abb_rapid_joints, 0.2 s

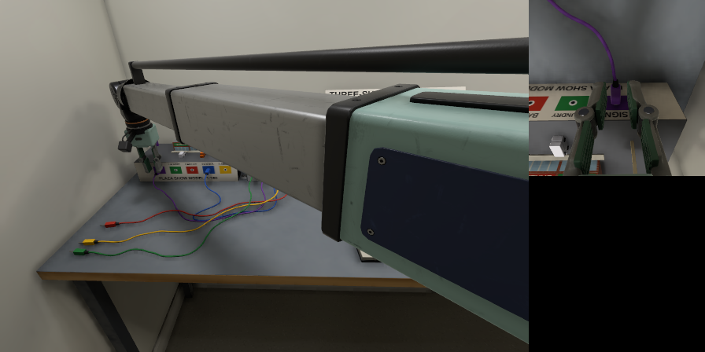R joints 46 87 259 265 -3 -83 42, 729 -729 72, 1 -8 -100, 100 3 0, 22. Torso joints 666. Base. Camera 333 -55 421, 6 -87 -49, -100 -5 -3
MoveAbsJ [46.3,86.7,258.5,265.1,-2.9,-83.2,42.0], vmax, fine, tool0;
g_MoveTo 22.0;
Set_torso [665.7];
Set_base [0.0,0.0,0.0];

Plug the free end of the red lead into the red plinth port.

MoveAbsJ [45.4,87.7,250.5,257.0,-2.4,-83.8,32.8], vmax, fine, tool0;
